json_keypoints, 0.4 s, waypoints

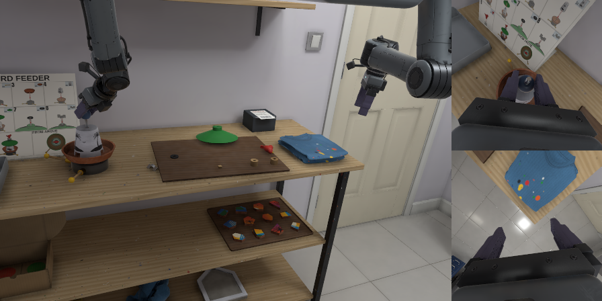R 247 -309 232, 9 13 -99, 87 -48 2, 94. L 394 633 197, 55 48 -68, 66 -75 0, 34. Base. Camera -780 553 576, 86 -30 -40, -30 -95 7
{"right": {"points": [236.2, -324.0, 350.1, 197.6, -281.2, 230.4, 297.3, -336.3, 232.8]}, "left": {"points": [328.6, 575.5, 278.9, 411.9, 613.3, 196.8, 376.6, 653.5, 196.9]}, "base": [0.0, 0.0, 0.000]}

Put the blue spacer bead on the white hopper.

{"right": {"points": [236.4, -324.0, 350.2, 197.8, -281.2, 230.5, 297.6, -336.3, 232.9]}, "left": {"points": [328.9, 575.5, 246.9, 401.1, 625.9, 164.8, 387.9, 641.0, 164.8]}}
